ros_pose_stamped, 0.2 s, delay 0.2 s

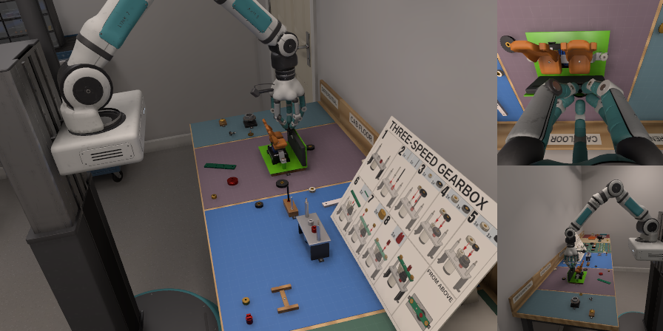R 598 144 117, 1 -1 -100, 82 58 0, 20, tips 0 -17 147, 17 -5 147, 11 15 147, -11 15 147, -17 -6 147. Base. Camera 313 -1048 709, 10 85 -52, 98 -18 -11
pose: {position: {x: 0.5982, y: 0.1443, z: 0.1173}, orientation: {x: 0.460, y: 0.888, z: -0.001, w: 0.004}}
gripper: {position: 0.0197}
thumb: {thumb_x: 0.0000, thumb_y: -0.0171, thumb_z: 0.1468}
index: {index_x: 0.0167, index_y: -0.0053, index_z: 0.1473}
middle: {middle_x: 0.0108, middle_y: 0.0146, middle_z: 0.1473}
ring: {ring_x: -0.0105, ring_y: 0.0148, ring_z: 0.1471}
little: {little_x: -0.0173, little_y: -0.0057, little_z: 0.1471}
base: {forward: 0.0000, left: 0.0000, turn_left: 0.000}

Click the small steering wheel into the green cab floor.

pose: {position: {x: 0.5982, y: 0.1436, z: 0.1172}, orientation: {x: 0.460, y: 0.888, z: -0.001, w: 0.004}}
gripper: {position: 0.0073}
thumb: {thumb_x: 0.0000, thumb_y: -0.0117, thumb_z: 0.1451}
index: {index_x: 0.0091, index_y: -0.0027, index_z: 0.1440}
middle: {middle_x: 0.0059, middle_y: 0.0073, middle_z: 0.1437}
ring: {ring_x: -0.0058, ring_y: 0.0085, ring_z: 0.1435}
little: {little_x: -0.0089, little_y: -0.0027, little_z: 0.1435}
